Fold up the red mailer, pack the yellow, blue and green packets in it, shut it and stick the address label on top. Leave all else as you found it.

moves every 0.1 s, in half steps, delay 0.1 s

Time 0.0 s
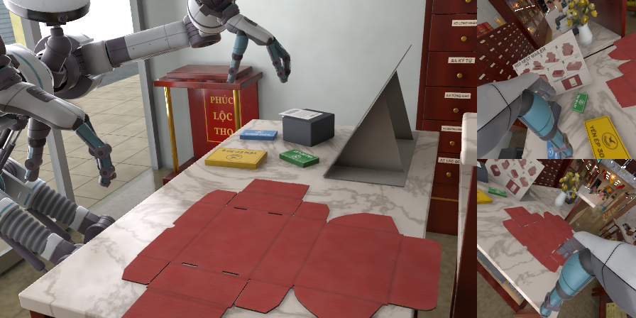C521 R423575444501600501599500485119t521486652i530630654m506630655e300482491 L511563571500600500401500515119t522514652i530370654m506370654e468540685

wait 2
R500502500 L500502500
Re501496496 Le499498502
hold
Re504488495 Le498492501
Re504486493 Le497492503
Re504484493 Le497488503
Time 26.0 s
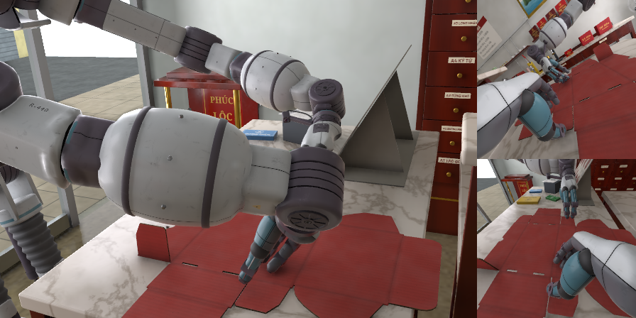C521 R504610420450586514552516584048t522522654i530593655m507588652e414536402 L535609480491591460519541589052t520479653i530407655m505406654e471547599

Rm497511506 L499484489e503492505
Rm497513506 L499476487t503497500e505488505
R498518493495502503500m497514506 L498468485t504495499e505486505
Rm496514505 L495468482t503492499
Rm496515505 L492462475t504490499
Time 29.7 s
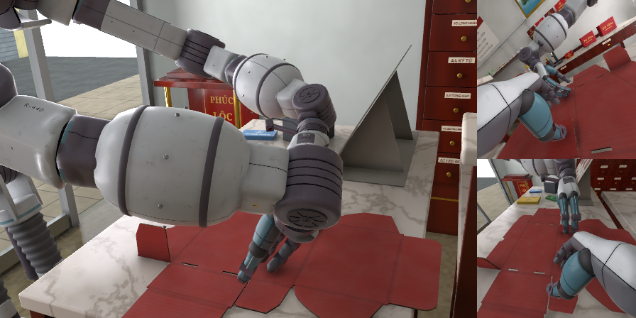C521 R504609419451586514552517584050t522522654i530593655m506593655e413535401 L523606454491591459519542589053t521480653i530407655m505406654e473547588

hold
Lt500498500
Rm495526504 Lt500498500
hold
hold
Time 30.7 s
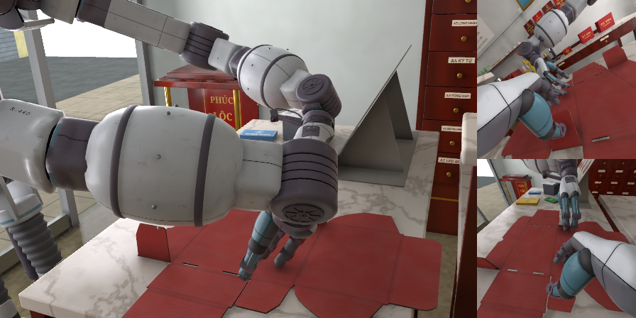C521 R505606418455588515554514583061t522522654i530593655m502615658e409536395 L527603460491594467520534592050t522476653i530407655m505406654e476541591

R485500477508506469500m504479498e427522449 L502506517534506520500
R488502476509506467500m504479497e427526455 L501508511533506522500
R490504475509506467500 L502514509535506522500
R490504476508506469500 L504514509533506522500
R489506478508506469500 L501516511533506522500
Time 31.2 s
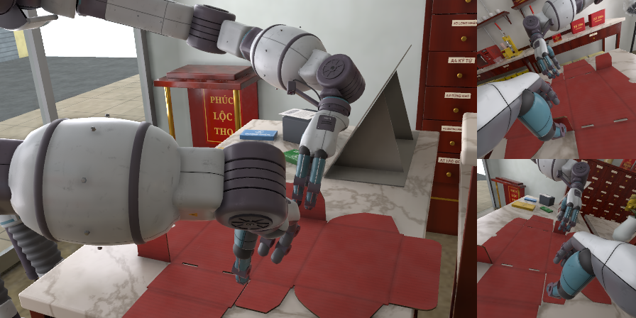C521 R503603412485596524559489580051t522522654i530593655m505595655e387541379 L528601467473596500521506598051t521477653i530407655m505406654e483529573

R487506478508504469500m500499500 L499518510534506520500
R487504478509504467500 L500522508534506520500
R489506478511506468500 L500530508530506519500
R489518478510506472500 L497524503520504512500
R493522481507504475500
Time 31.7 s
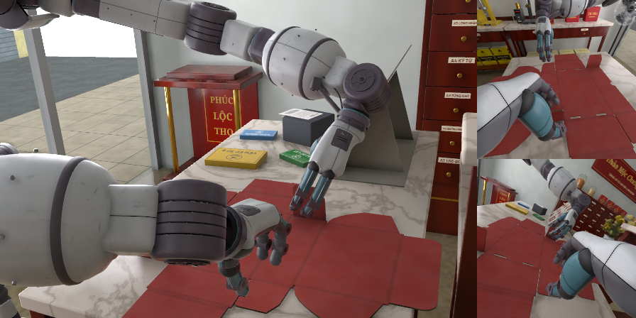C521 R502603407512594531557468576050t522522654i530593655m506593655e373548376 L528605471457587525526485595050t521477653i530407655m505406654e482528553

R494516490504502485500
R498508499502502494500 L499504504
hold
R499506502500500500500
hold
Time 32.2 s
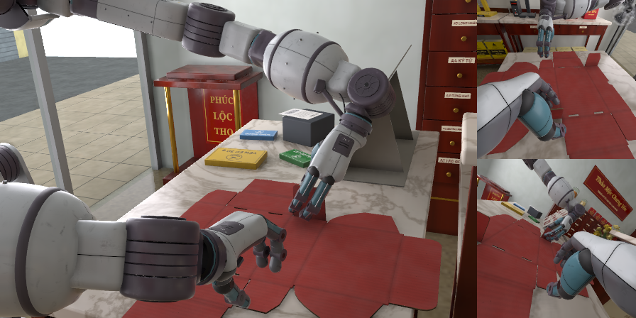C521 R502605404525591534554458573050t522522654i530593655m506593655e367553376 L528606471456585528527482595050t521477653i530407655m505406654e482528550

R498504499
L498500501
L496498501
L496500501
hold
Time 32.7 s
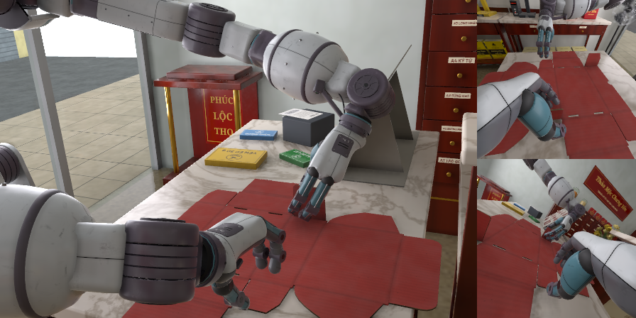C521 R502606404525591534554458573050t522522654i530593655m506593655e367554376 L527606471456585529527482595050t521477653i530407655m505406654e482528551

L499504502500500500500
L500502500
R500502500 L500502500
R500510500 L500512500e500498494
R500518500 L500524500
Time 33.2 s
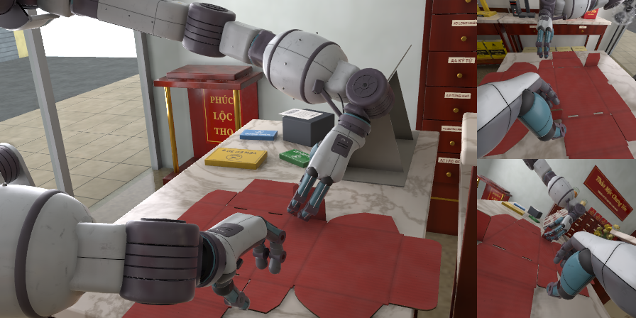C521 R502606404525591534554458573050t522522654i530593655m506593655e367554376 L527606471456585529527482595050t521477653i530407655m505406654e482528551

R501524498e505504504 L500530500
R501522498e505502504 L501528498
R504516507e505504505 L502524501
R509514519t499499500 Lm499497502
R514514525t500498500 Lm499495503
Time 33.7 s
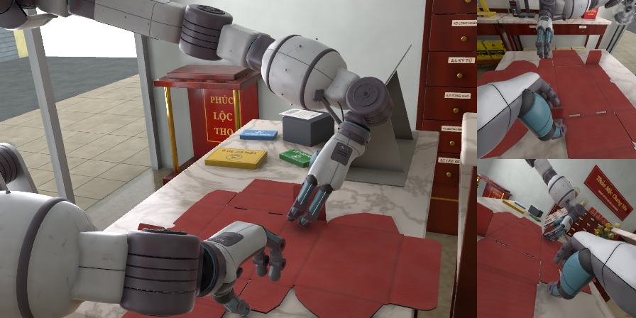C521 R502609404525591534554458573049t521524653i530593655m506593655e368554377 L527610470456586528528484595048t521477653i530407655m507410652e480529547

R516512525 Lm499493504
R514502518 Lm498492505
R509494513t501498500 Lm497491505
R508486510 Lm497490506
R508478508 Lm497488506
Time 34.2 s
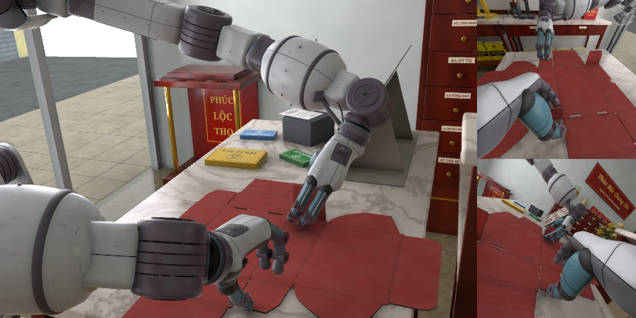C521 R503609408524591533554459574053t519520653i530593655m506593655e369554378 L527611470456586527528484595048t521477653i530407655m507412652e481530547

R510468509t503505500 Lm496487506
R513466514t503507500 Lm496486505
R515464521t503509500e505484491 Lm496486505
R516466523t504511500 Lm496485505
R502482494t504513499 Lm496484505
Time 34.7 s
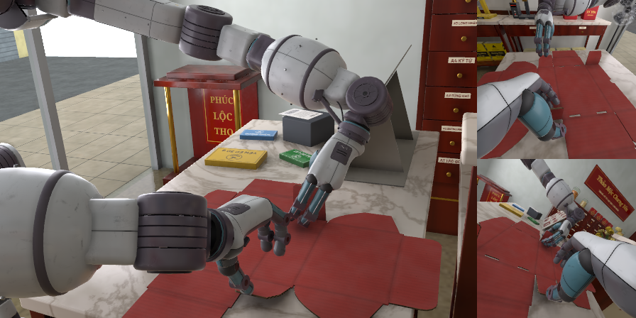C521 R504601411525591533554459574058t520515653i530593655m506593655e369552376 L527610470456586527528485595048t521477653i530407655m506411653e481530548

R482512458t504514499 Lm496483505
R483550456t501507499 L503522505m496483505
R494574478t499498500 Lm496483505
R507558504t498495501e510518515 L503522503506500500500m496482505
R516522517
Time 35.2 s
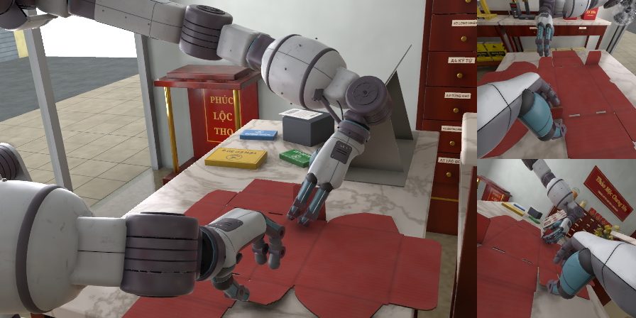C521 R501607405525591534553458573045t523527653i530593655m506593655e368554377 L527610470456586527528485595049t521477653i530407655m506410654e481530548

R517488521t499496501 Lm496481505
R515472521 Lm496481504
R516458519
R517456521t501506499 Lm496480504
R520458532t501509499 Lm496479504
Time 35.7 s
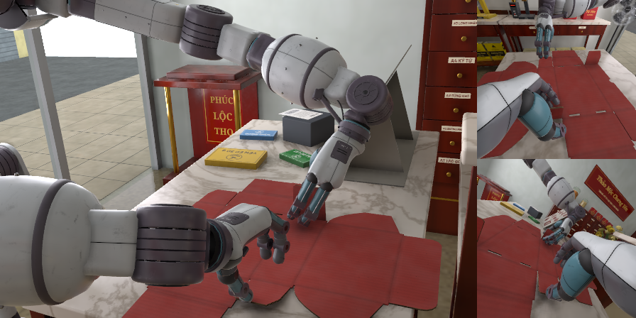C521 R504603410525591533554458573057t520515654i530593655m506593655e369553377 L527610470457586527528484595049t521477653i530407655m506409654e481529548

R526462542t502512499
R529472552t503515499e520492503 Lm496478504
R534488559t503518499e525498509
R536510564t504520498e526512518
R534532563t502515499 Lm497477503
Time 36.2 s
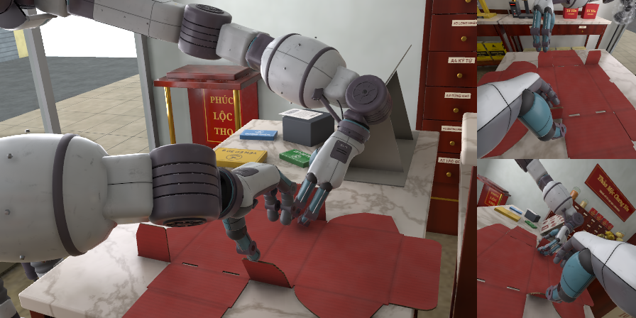C521 R508591420524592532554460574054t521518653i530593655m506593655e373548376 L527609471457586527528484595049t521477653i530407655m505408654e481529548

R527542545t500502500
R517544521t499495502
R511546511t498490502
R511546507t497485503
R511538507t497485502 Lm495479504
